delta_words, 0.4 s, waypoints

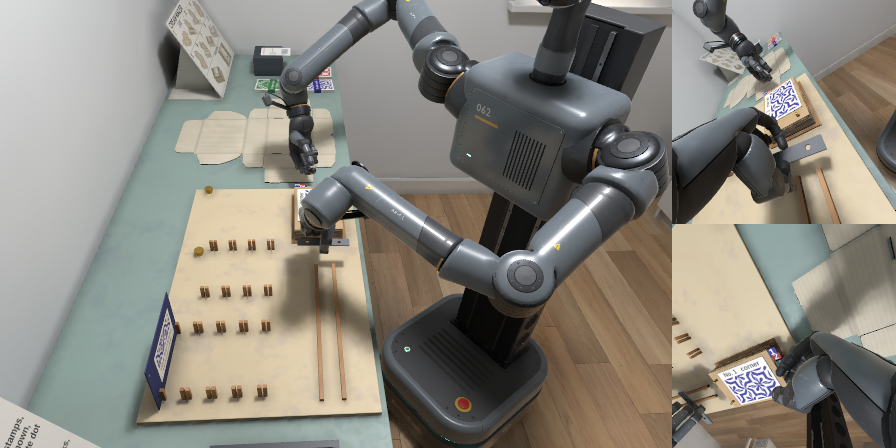R -46 715 1070, 43 26 -87, -17 96 20, 14, tips 17 31 123, 25 63 125, 6 62 124, -13 41 65. L -9 740 801, 1 100 0, 26 0 -97, 7, tips 17 -29 107, 25 -61 109, 6 -45 65, -13 -42 58. Base. Camera 814, 2 65 76, 100 -3 0

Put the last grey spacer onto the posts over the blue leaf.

R left 34 up 46 near 69 tipnear 3 ccw 2 tipleft 15 open 1t500500500i500500500m500500500r500499502 L left 8 away 51 ccw 1 close 7t501495498i500504498m500500500r500499499 B500500500
